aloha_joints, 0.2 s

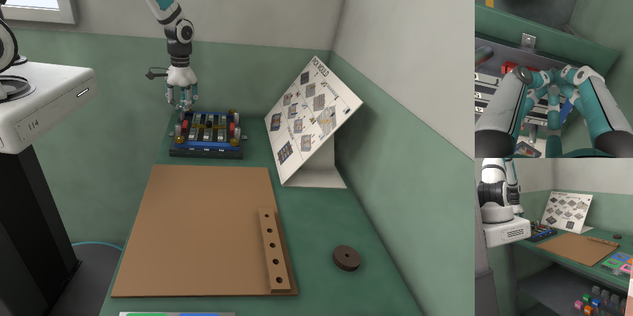R joints -52 30 114 0 36 -9, 356 378 82, -1 0 -100, 50 87 -1, 13, tips 0 -14 145, 14 -5 145, 9 12 146, -9 12 146, -14 -4 146. Torso joints 707. Base. Camera 601 -517 502, -3 83 -56, 99 9 8
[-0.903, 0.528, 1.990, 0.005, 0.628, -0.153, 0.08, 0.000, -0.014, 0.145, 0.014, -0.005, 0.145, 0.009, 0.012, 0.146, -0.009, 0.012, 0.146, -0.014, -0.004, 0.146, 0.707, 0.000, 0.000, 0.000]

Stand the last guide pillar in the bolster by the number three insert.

[-0.907, 0.531, 1.990, -0.007, 0.616, -0.139, 0.00, 0.000, 0.005, 0.132, -0.014, 0.006, 0.122, -0.009, -0.014, 0.122, 0.009, -0.012, 0.123, 0.015, 0.006, 0.122, 0.707, 0.000, 0.000, 0.000]
